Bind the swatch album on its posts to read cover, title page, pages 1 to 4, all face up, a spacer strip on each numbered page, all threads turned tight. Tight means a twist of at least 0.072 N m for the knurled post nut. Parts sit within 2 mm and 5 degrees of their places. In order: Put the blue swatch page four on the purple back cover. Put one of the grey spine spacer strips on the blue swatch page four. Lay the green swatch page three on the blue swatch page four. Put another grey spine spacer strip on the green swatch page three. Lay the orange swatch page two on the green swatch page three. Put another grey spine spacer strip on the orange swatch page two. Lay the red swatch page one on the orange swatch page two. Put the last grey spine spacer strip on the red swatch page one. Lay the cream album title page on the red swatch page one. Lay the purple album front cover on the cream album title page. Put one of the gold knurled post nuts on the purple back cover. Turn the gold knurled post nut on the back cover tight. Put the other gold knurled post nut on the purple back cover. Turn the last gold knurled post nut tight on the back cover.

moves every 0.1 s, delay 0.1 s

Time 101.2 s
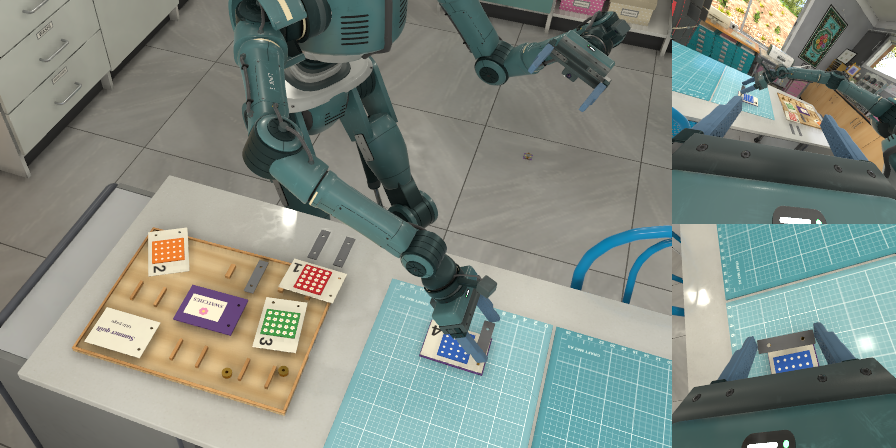C547 R570766434559578478465500406079e476697479 L604708536440507421423468556110e595753619

R503501499500499500500
R501500500
R500500500500500500500
hold
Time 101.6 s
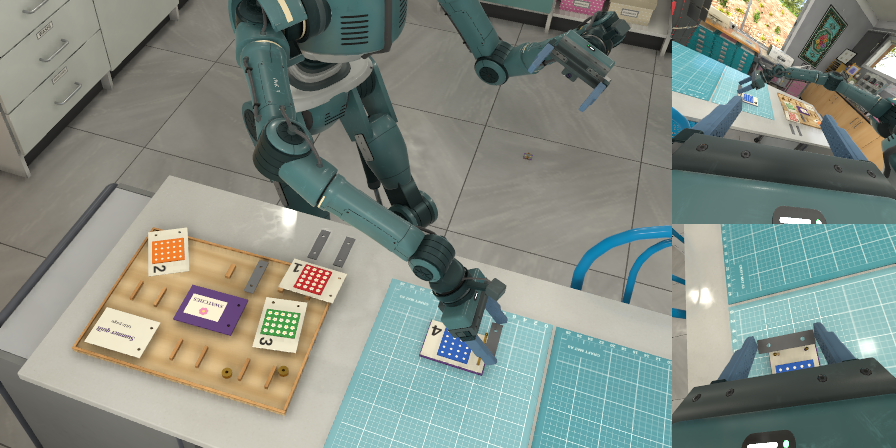C547 R573766433559578480467501406079e478699479 L604708536440507421423468556110e595753619

hold
R495500500500500501500
R491501501
R491501501500500501500
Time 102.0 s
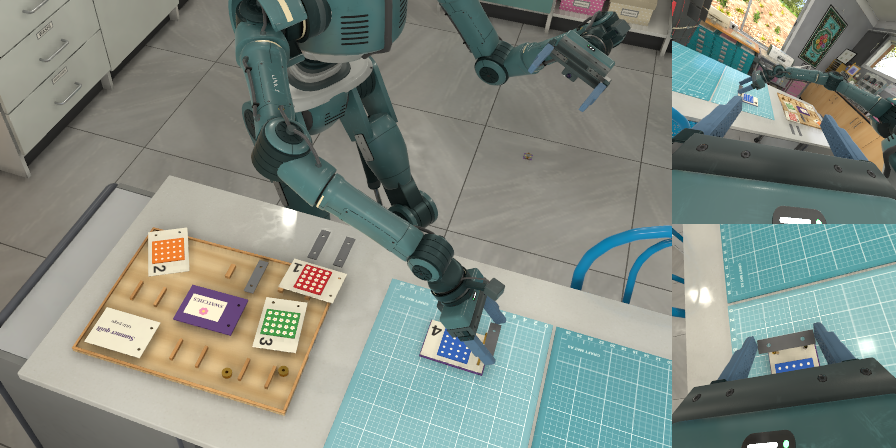C547 R571767433559578479467500406079e477698479 L604708536440507421423468556110e595753619

R494501501
R497502500
R499505500
R500507500
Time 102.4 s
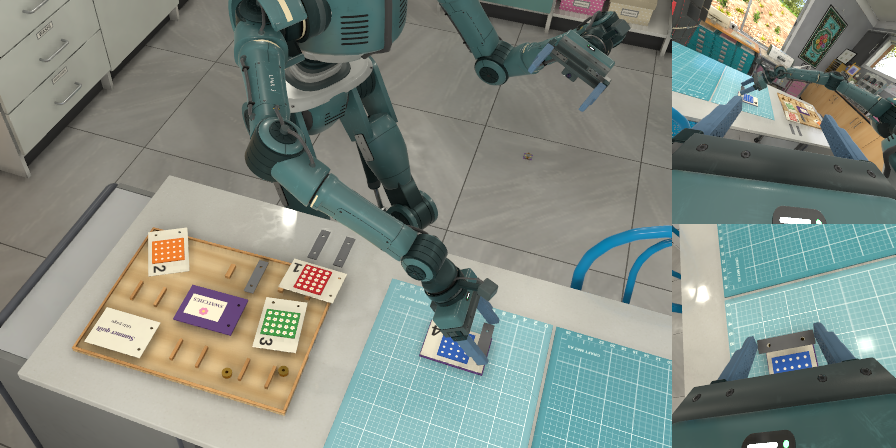C547 R569767434558578479467500406079e475698479 L604708536440507421423468556110e595753619

R500507500
R500505500499500500500
R500504500
hold
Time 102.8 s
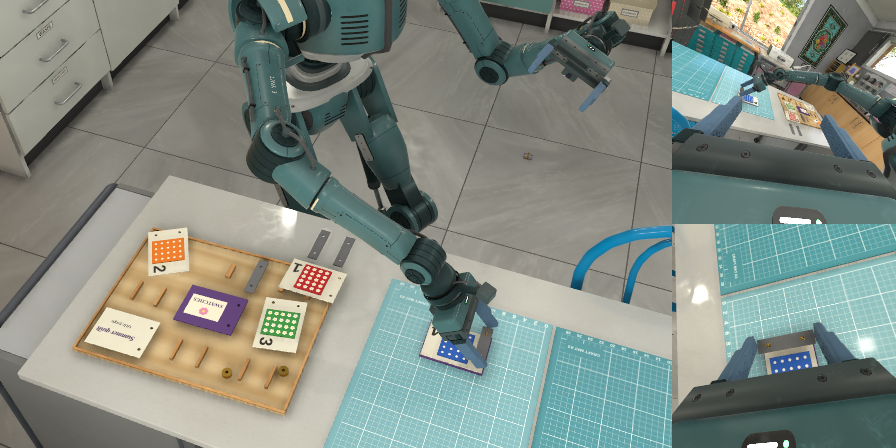C547 R569770434559578479467499406079e475699479 L604708536440507421423468556110e595753619

hold
R500502501
R501501501
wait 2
R500501500
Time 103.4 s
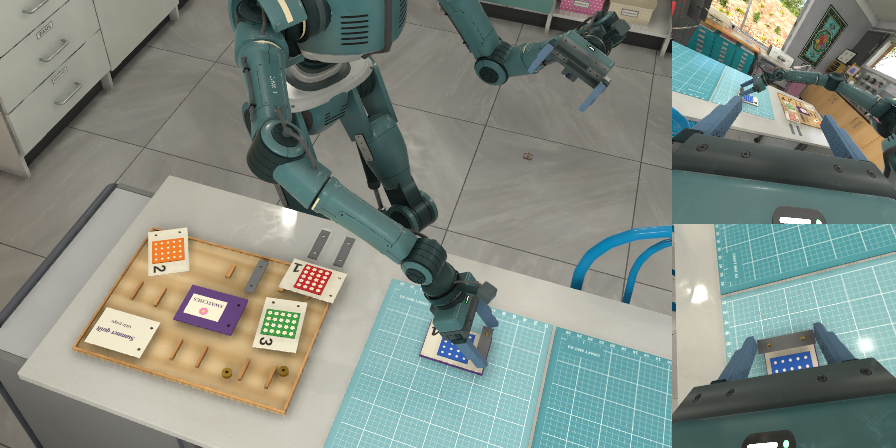C547 R569770434558578479467499406079e476699479 L604708536440507421423468556110e595753619

R500502500 L500500500
hold
hold
hold
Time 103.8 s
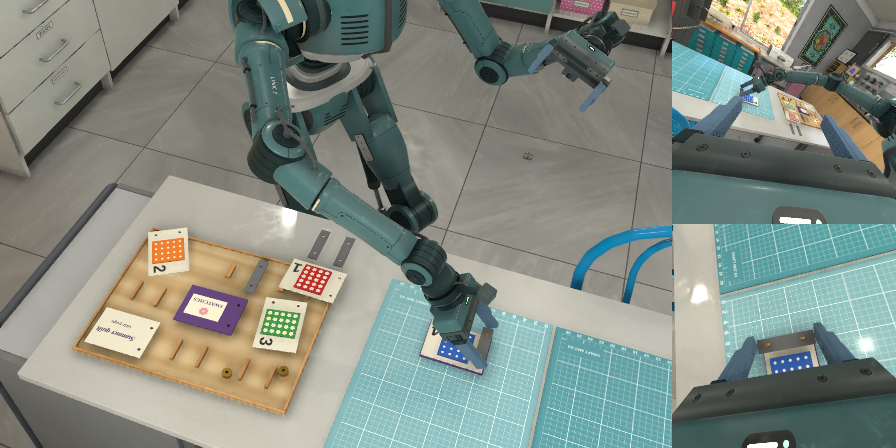C547 R569771434559578479467499406079e476700479 L604708536440507421423468556110e595753619

R499504500
R499508500
R500511500
R500510500
R500507500
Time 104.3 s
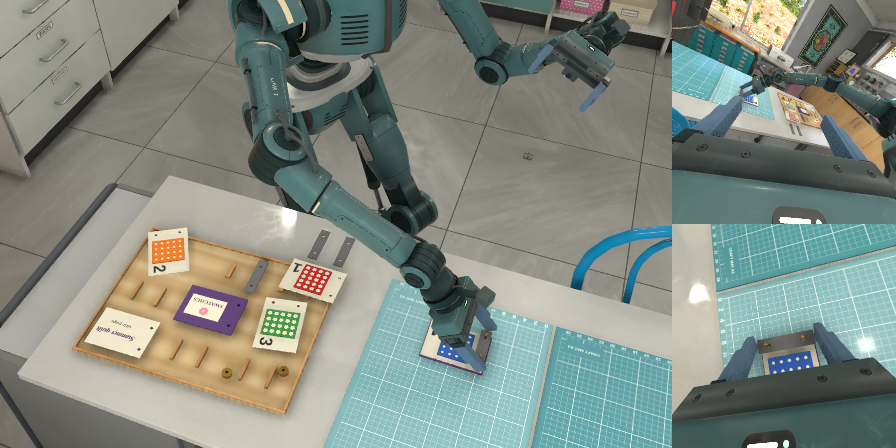C547 R569773434559578479467499406079e476701479 L604708536440507421423468556110e595753619

R500504500500500500512
R500502500
R500501500
hold
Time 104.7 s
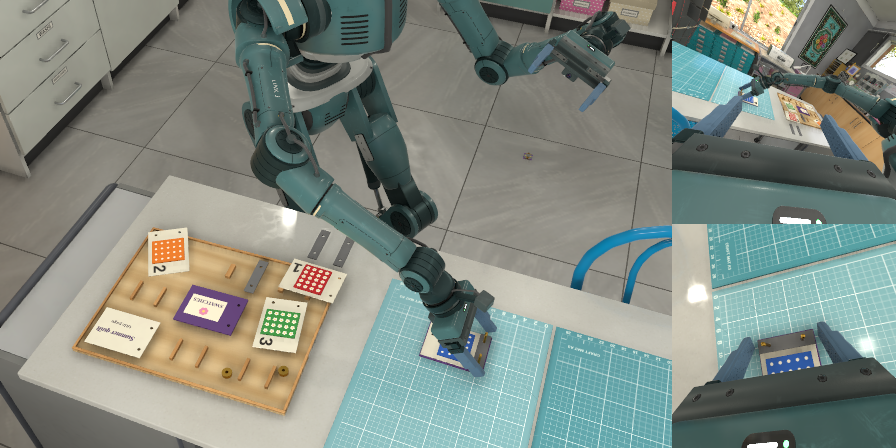C547 R569775434559578479467500406092e477703480 L604708536440507421423468556110e595753619

hold
hold
R499494500
R497485501500500500503
R492473502500499500500
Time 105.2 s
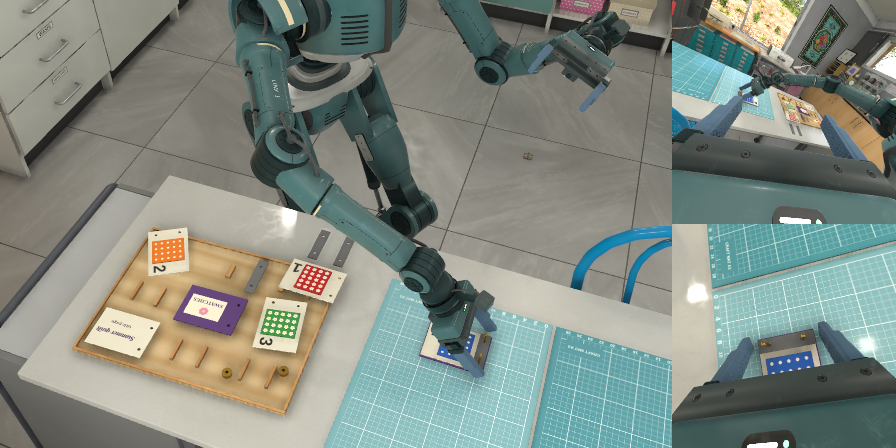C547 R569775434559578479467500406091e477702480 L604708536440507421423468556110e595753619

R487466504500497501500
R479475506501491502500
R471489509502484503500
R468499509502481503500
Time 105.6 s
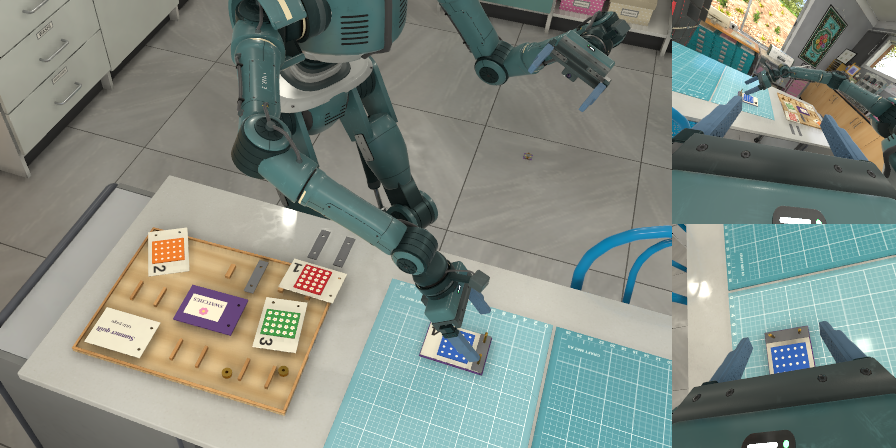C547 R562763436558580484475499403094e465696478 L604708536440507421423468556110e595753619

R468501509501481503500
R468501509501481503500
R468502510500481503500
R469502509500481503500
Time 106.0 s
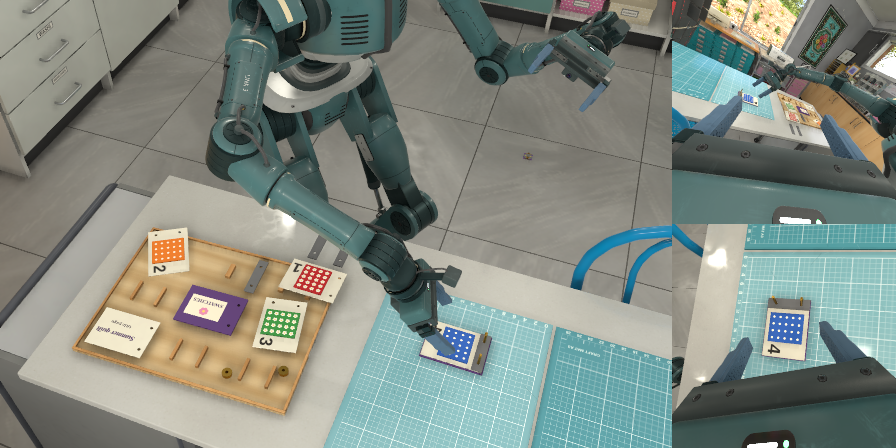C547 R548763439557582501503500400094e455698478 L604708536440507421423468556110e595753619

R468502509500481504500
R468502509500481504500
R469501509499481503500
R468502509499481503500
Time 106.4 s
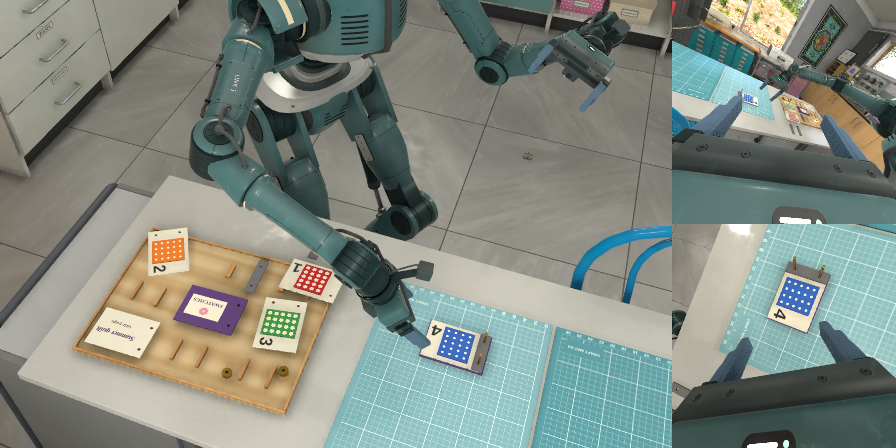C547 R536764443551585514527500404094e450698479 L604708536440507421423468556110e595753619

R468502509499481503500e490495501
R468502509499481503500e489495502
R469501509498482503500
R468502509498482504500
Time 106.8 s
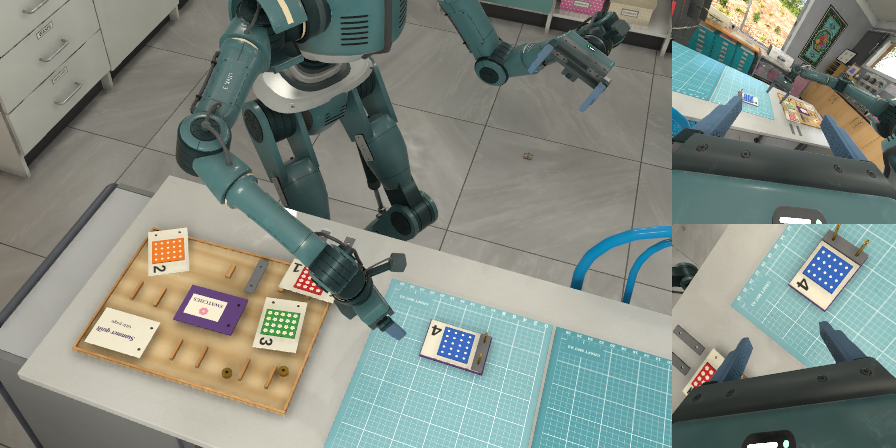C547 R520765447540588526556499417094e443696481 L604708536440507421423468556110e595753619

R468501509498481503500
R468502509498481503500
R468502508498481503500
R468502508498481502500
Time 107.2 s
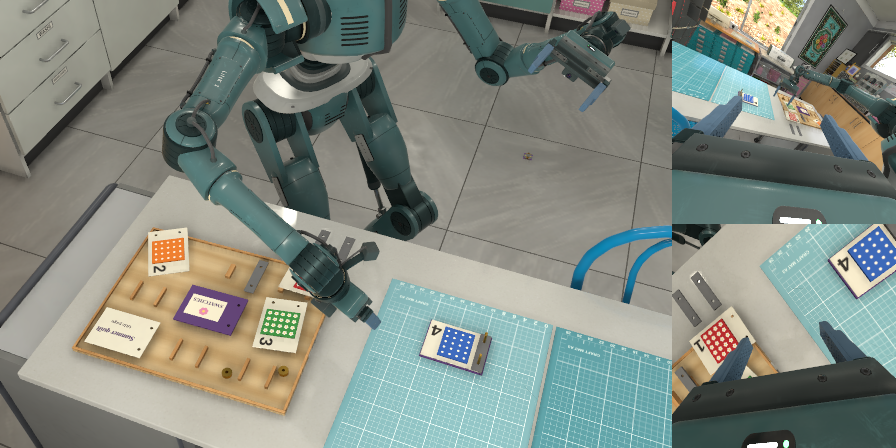C547 R508766450530590532574499433094e439696482 L604708536440507421423468556110e595753619

R468502509497482502500
R468503509497482502500
R468504509497481502500
R468506509497481502500
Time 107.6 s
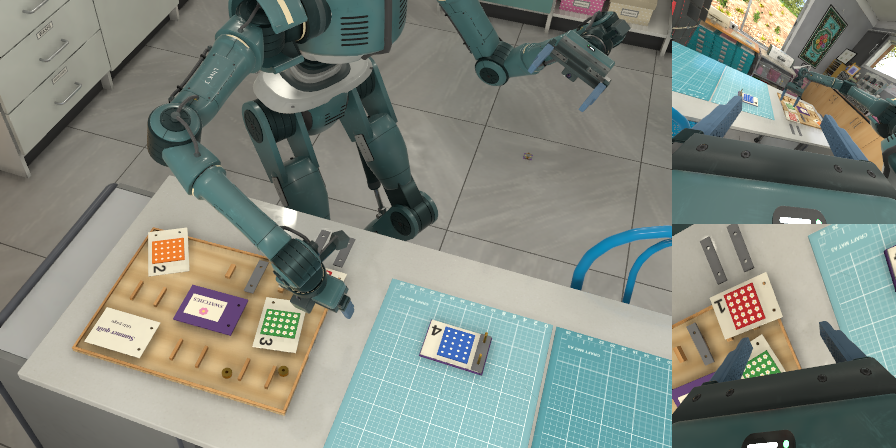C547 R493767454516593534591499458094e431695485 L604708536440507421423468556110e595753619

R469506509497483501500
R475506507498486501500
R481505505498489501500
R489504503499493501500
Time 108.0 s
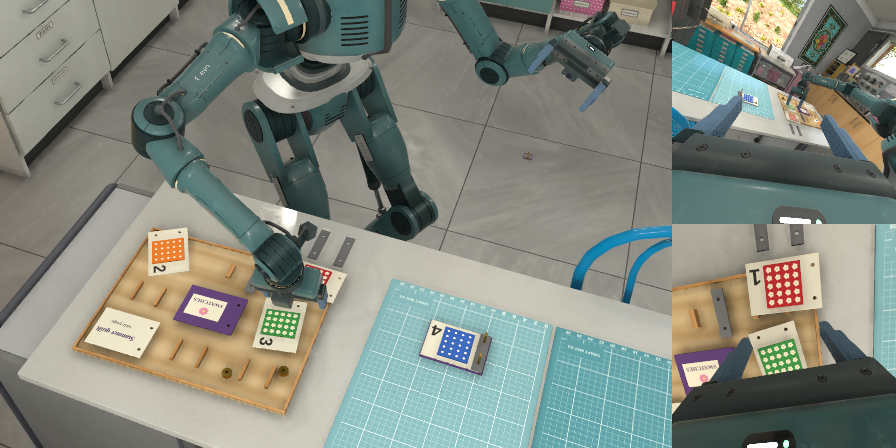C547 R482769457508594533598500479094e426694488 L604708536440507421423468556110e595753619

R494502501500497500500
R498501500500499500500
hold
hold
